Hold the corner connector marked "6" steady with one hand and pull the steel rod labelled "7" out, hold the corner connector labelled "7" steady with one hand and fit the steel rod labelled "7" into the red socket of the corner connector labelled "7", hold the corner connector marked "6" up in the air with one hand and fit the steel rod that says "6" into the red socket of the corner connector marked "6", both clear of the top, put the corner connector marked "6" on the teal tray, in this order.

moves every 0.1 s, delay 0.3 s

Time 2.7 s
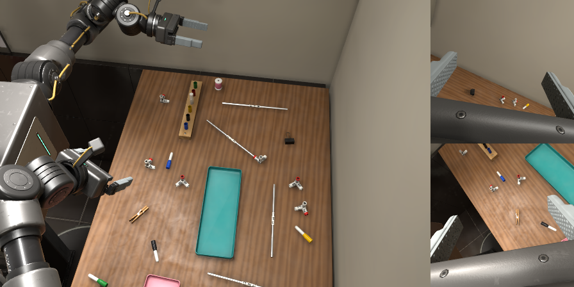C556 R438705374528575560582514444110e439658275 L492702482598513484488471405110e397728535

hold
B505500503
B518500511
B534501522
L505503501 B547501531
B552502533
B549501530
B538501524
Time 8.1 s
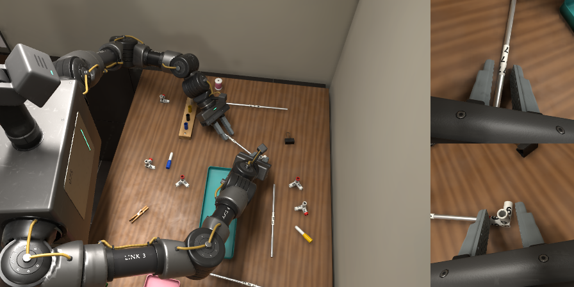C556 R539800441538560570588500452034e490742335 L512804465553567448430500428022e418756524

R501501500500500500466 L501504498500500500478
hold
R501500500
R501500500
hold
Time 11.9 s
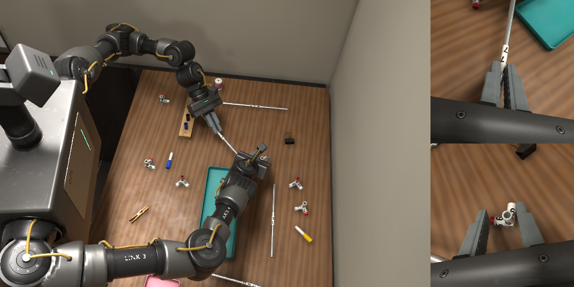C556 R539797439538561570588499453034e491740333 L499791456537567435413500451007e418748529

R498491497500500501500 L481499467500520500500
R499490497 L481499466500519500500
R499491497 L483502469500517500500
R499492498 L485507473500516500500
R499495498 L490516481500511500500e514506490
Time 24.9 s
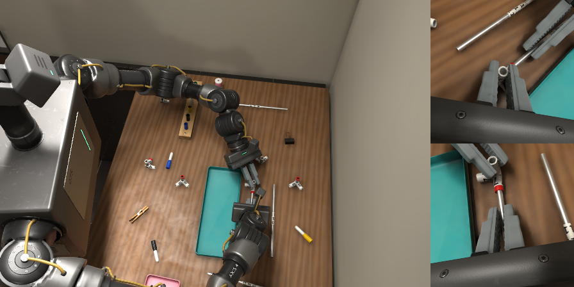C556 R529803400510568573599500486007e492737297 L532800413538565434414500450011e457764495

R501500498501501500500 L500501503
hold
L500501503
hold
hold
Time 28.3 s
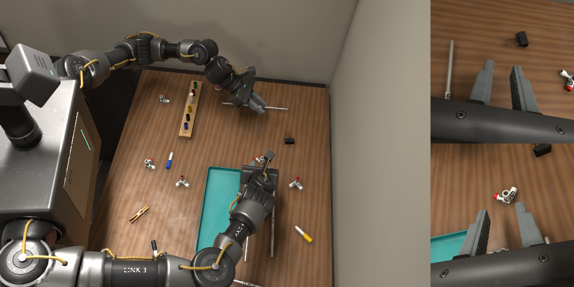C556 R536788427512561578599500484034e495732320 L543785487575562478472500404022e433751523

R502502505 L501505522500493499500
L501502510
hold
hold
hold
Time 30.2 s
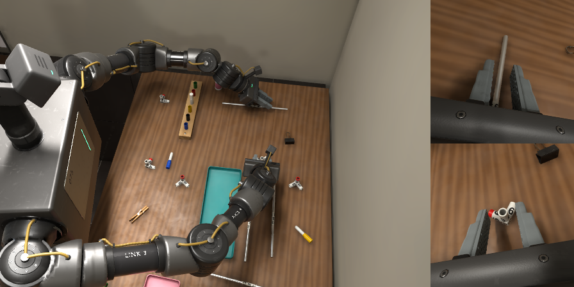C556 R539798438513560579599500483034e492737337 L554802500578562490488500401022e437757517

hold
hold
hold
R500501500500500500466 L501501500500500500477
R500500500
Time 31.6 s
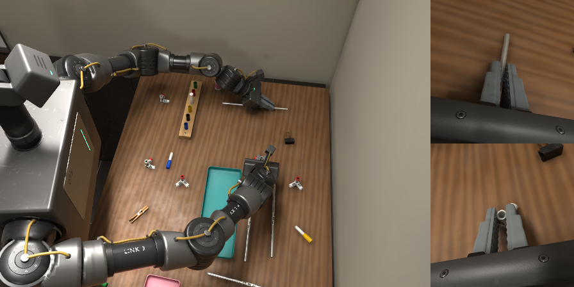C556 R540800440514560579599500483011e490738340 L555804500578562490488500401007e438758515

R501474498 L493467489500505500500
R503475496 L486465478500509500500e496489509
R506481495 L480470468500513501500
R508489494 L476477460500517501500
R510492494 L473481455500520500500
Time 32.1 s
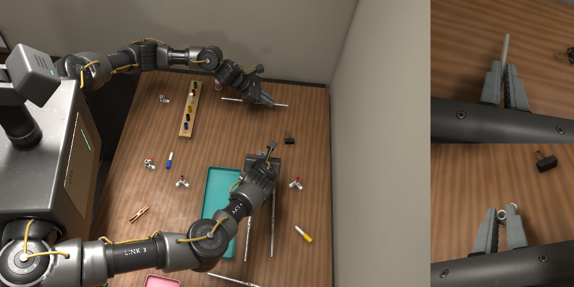C556 R541790439514560579598500483011e493732336 L552792495578561486482500402007e437754519

R509494494500501500500 L471489452500521500500
R509494495 L471495451500521501500
R509495494 L472502449499521501500
R509495494 L473506449499521500500
R507496495 L477509453499518500500
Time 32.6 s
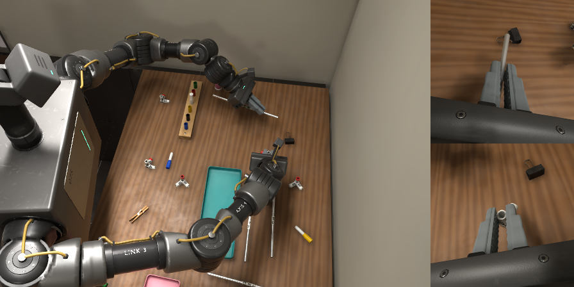C556 R545786436514560579598500482011e494729336 L539784474569562463453501412007e434751522

R506496497 L484507460500515500500
R503498498 L494504470500510500500
L502502479500505500500
L505502487500502501500
R500500499 L505500493
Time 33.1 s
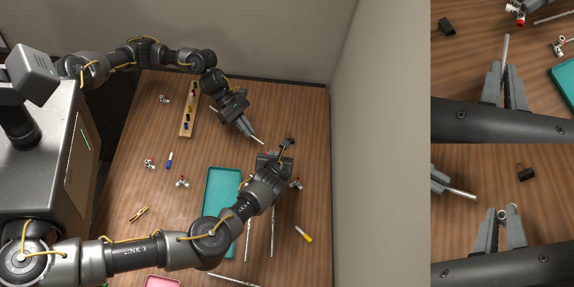C556 R548784434514560579598500482011e494727336 L530787452556561445430500429007e437754519

hold
L500500499
hold
R500500500
hold
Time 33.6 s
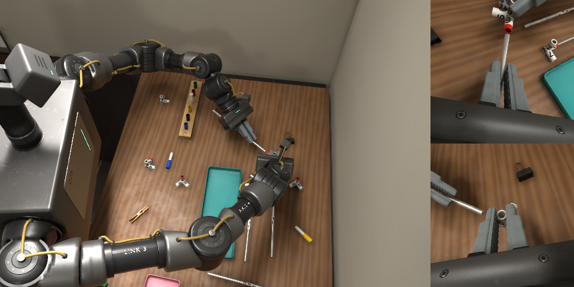C556 R548784434514560579598500482011e494727336 L532788449555562444429500429007e440755517

hold
L502500499500501500500
L504500498
L504500497500501499500
L503499497
L502499497
R499499500 L503499497
R499500501 L503499496
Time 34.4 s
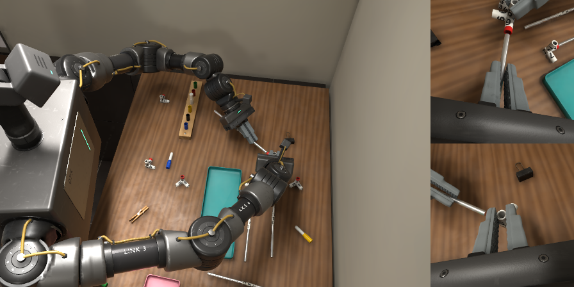C556 R548785434514560579598500482011e494727336 L533788448555561443428500430007e441755516

R499500501501500500500 L504499496
L502499497
L501499498499501500500
hold
hold
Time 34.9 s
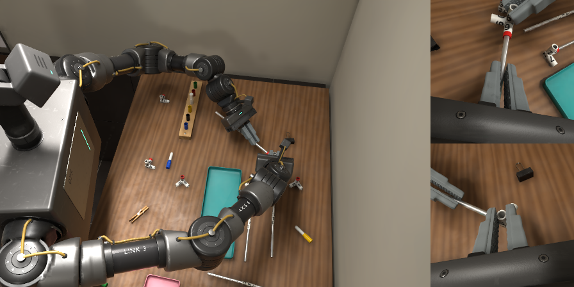C556 R548785434515560579598500481011e494727336 L534788447555562444428500430007e443755514

hold
R498500502 L501499497
L502499496
R496499503501499501500 L503498495
R495499505 L504498495499500499500
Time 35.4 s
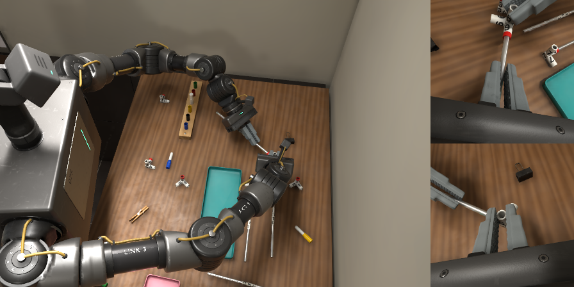C556 R548785434515560579598500481011e494727336 L535788447555561443428500431007e443755514

R494499506 L505498494
R494500506501498501500 L504499494
R492500508502497502500 L505498493499500498500
R491500509 L505497492498500498500
R489500511503497503500 L505497492
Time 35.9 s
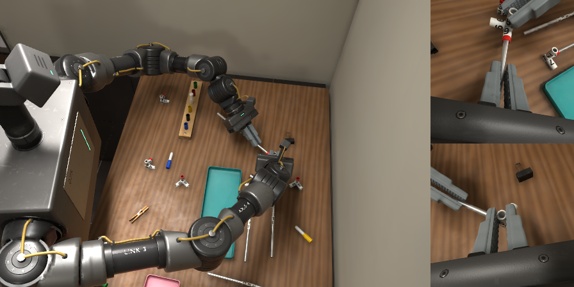C556 R548785434515560579598500481011e494727336 L536788446555562443428500430007e444755513

R488499512 L506496491
L506496490
R487500513 L507495490499501499500
hold
L505495492499501499500
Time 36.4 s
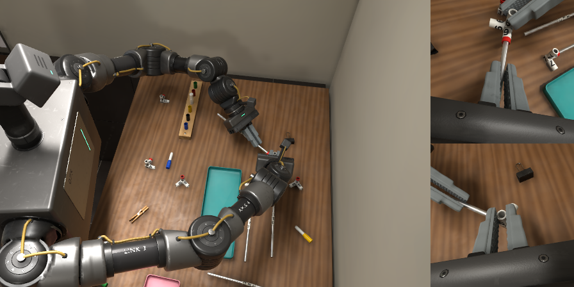C556 R548784435514560579598501482011e494727336 L536788445555562444428500430007e445756513

L505495491
hold
hold
R490501509 L505495492
R492501507502498502500 L505496493
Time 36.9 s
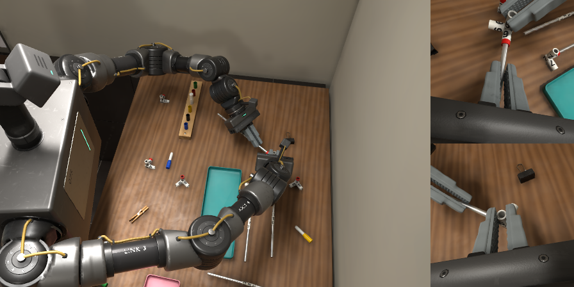C556 R548784435514560579598501482011e494727336 L536788445553564445428500430007e446755512

R494500505501499501500 L504497494
R496501503500499500500 L503498496
R498500501500500500500 L502498498
R500501499500500500500 L501499499
R502501497 L500499500
R502501497499500499500 L499499501
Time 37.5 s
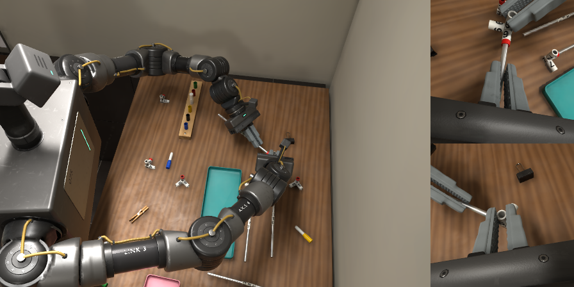C556 R548784434515560579598500482011e494727336 L537788445554563444428500431007e446755512

R502501497499501499500 L499499502500499500500
hold
hold
hold
R500500500500500500500 L498499502500500500500
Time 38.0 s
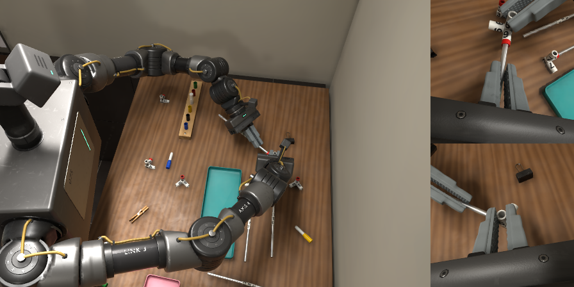C556 R548784434515560579598500482011e494727335 L537788444555562443428500431007e446756512

hold
hold
hold
L499499500
R500500500500500500500
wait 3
R501500498499501500523 L500499500
R502501496499501499500
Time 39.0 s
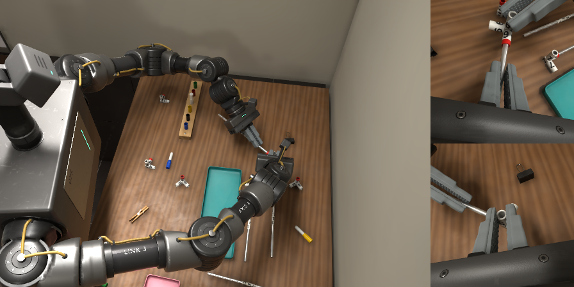C556 R548784435514559579598500482011e494727336 L536788445555562444428500430007e445755513

R502501497
L500499499
R498496499
R498491496 L500500498
R497483490 L497501493500502500500
R497478485501499500500 L492501485500505500500
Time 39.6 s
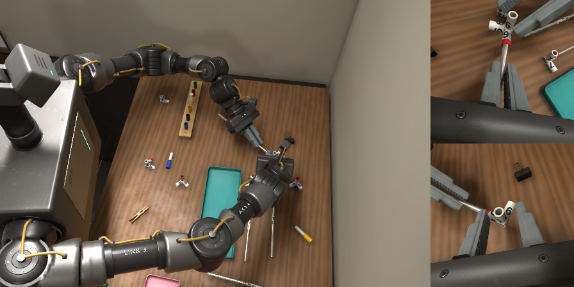C556 R549785434515560579598499481034e495727335 L537787445555562443428500431007e445755513

R497481485 L484502471500510500500
R498487489 L478502459501515500500
R498494494 L473503449500519500500
R499497495 L471503447500520500500
R499499495 L469503444500521500500
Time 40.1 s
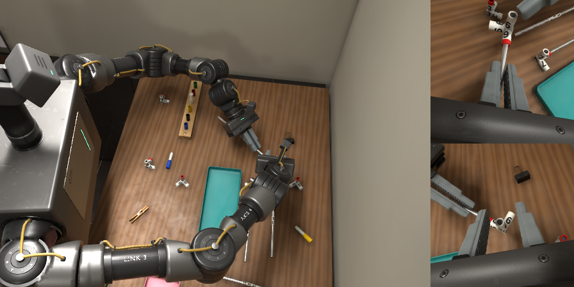C556 R547777428515559579598499482034e497724325 L533788437549562438422500437007e447757510

R499498495 L469502445500521500500
R499498495 L469502445500521500500
R499498495 L469503445500520500500
R499498495 L469503445500520500500
R499498495 L470503447500520500500
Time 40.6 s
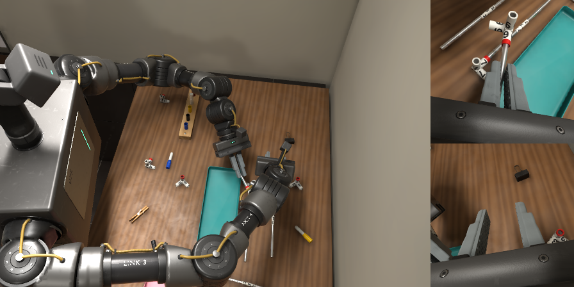C556 R547775426515559579598500482034e497723322 L518790410526562426405500467007e456760500

R498498496 L472506450500519500500
R499498496 L476509458500516500500
L484511472500511500500
R500499498 L491511485500506500500e502507485
R499500500 L497508495
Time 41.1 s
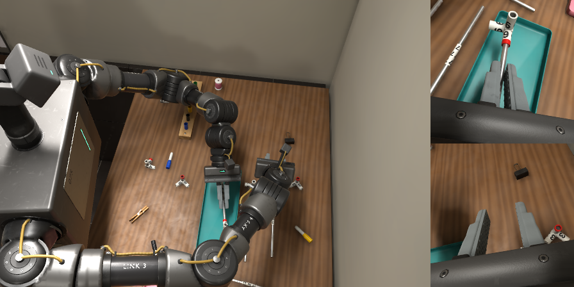C556 R546775424515559579598500482034e497723320 L504793384500561421400500501007e466762483

hold
hold
hold
hold
hold
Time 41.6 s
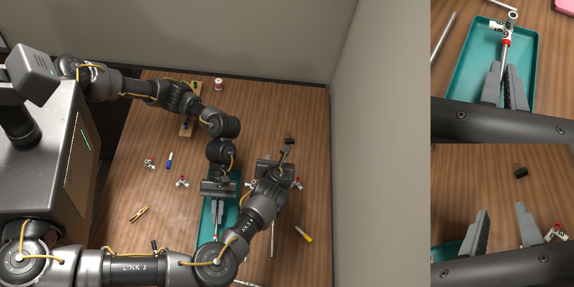C556 R546774423515559579598500482034e497723319 L500796378494561421400500508007e467764479

L500499501
hold
L500500501
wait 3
L499504500
L499508500
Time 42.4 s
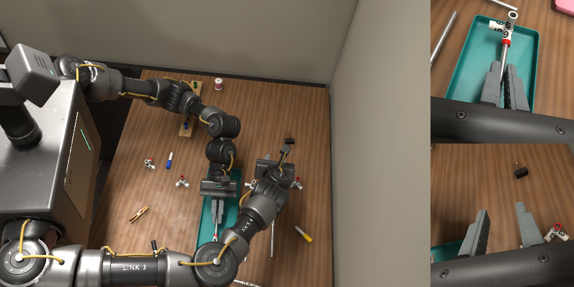C556 R546774423515559579598500482034e497723319 L500796379494561421400500508007e467764479

L499513499499500501500
L500514499
L500511499
L500506500
hold
L500501500
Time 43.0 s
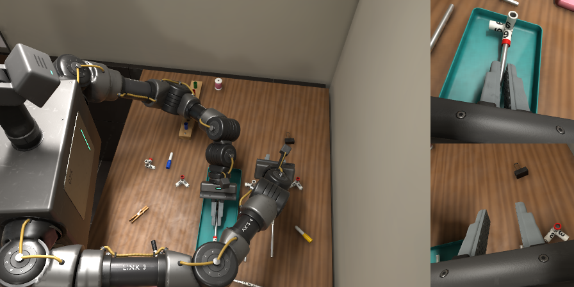C556 R546774423515559579598500482034e497723319 L500801378493560421400499508007e465766479

hold
hold
L500501500500500500515
hold
hold
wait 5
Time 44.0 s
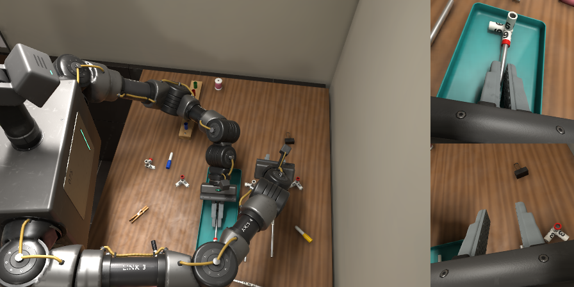C556 R546774423515559579598500482034e497723319 L500802378493561421400500508011e465766479

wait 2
L500499500
L500495501
L500489502
L500478506
L501469512
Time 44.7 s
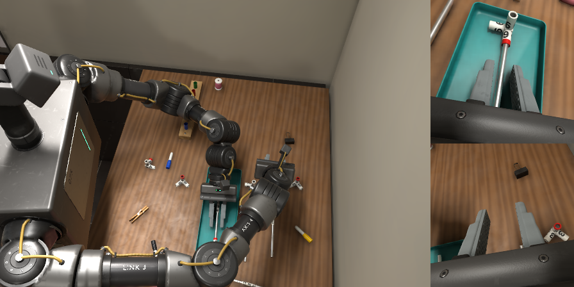C556 R546774423515559579598500482034e497723319 L500802379493561421400500508022e465766479

L502462519
L501461524e507473525
L501468522e506474523
L501478516
L501489507
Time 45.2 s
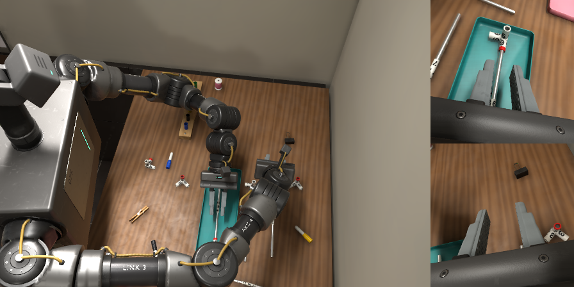C556 R546774423515559579598500482034e497723319 L501787385494561421400500508022e468758486

L500496502
hold
hold
hold
L500500500
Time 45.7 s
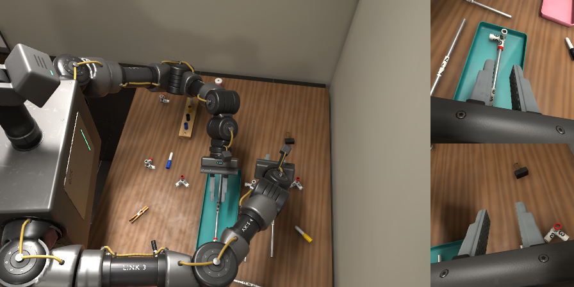C556 R546774423515559579598500482034e497723319 L501781390493561421400500508022e468754490

hold
hold
hold
hold
hold
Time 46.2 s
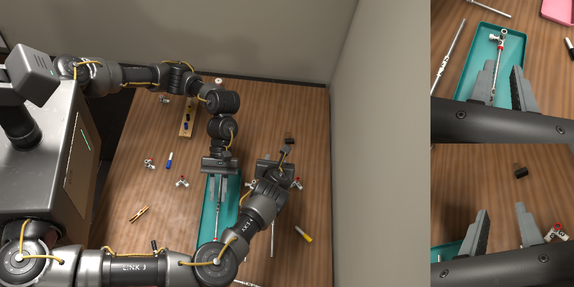C556 R546774423515559579598500482034e497723319 L501781390493561421400500508022e468754490

hold
hold
hold
hold
hold
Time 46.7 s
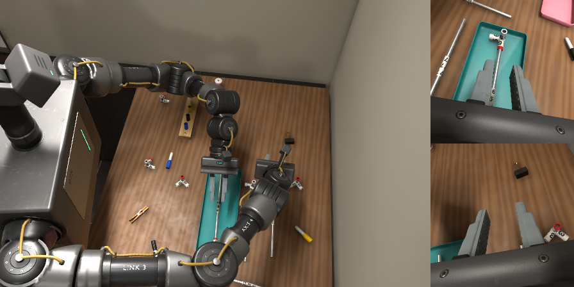C556 R546774423515559579598500482034e497723319 L501781390493561421400500508022e468754490

done
